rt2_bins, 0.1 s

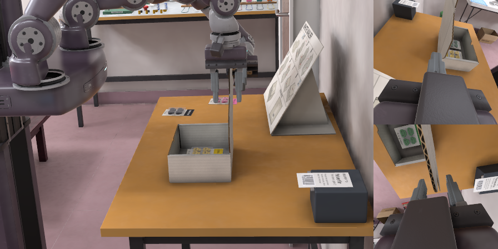R 490 -129 228, 0 0 -100, 100 0 0, 43. L 519 201 163, -1 -94 -33, -100 1 1, 0. Base. Camera 550 -1542 652, -11 94 -33, 99 9 -5

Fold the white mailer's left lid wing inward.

0 128 150 128 128 128 128 137 128 128 128 128 128 128 255 128 128 128
